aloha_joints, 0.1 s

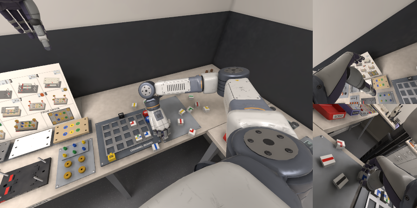R joints 69 58 -87 107 107 -99 -121, 366 -276 889, 0 -1 -100, -99 17 0, 24, tips 15 28 124, 24 66 125, 7 67 125, -10 40 63, -21 39 57. L joints 111 5 -72 65 69 -97 56, 625 -30 1294, 0 0 -100, -100 0 0, 96, tips 15 12 123, 21 -106 124, 4 -106 125, -13 -107 122, -28 -104 102. Torso joints 716. Base. Camera 114 -49 1429, 56 -42 -71, -61 -79 0
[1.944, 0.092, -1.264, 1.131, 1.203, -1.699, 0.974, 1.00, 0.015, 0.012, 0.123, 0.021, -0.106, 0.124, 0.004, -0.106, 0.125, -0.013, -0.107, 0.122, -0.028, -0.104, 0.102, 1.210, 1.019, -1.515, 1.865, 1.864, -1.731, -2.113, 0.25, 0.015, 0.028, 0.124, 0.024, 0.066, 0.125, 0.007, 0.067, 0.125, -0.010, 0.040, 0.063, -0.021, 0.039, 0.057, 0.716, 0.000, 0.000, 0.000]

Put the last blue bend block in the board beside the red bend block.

[1.944, 0.091, -1.265, 1.130, 1.203, -1.698, 0.973, 1.00, 0.015, 0.012, 0.123, 0.021, -0.106, 0.124, 0.004, -0.106, 0.125, -0.013, -0.107, 0.122, -0.028, -0.104, 0.102, 1.210, 1.019, -1.515, 1.865, 1.863, -1.731, -2.114, 0.10, 0.016, 0.036, 0.122, 0.023, 0.063, 0.125, 0.006, 0.062, 0.125, -0.010, 0.040, 0.060, -0.021, 0.039, 0.055, 0.716, 0.000, 0.000, 0.000]
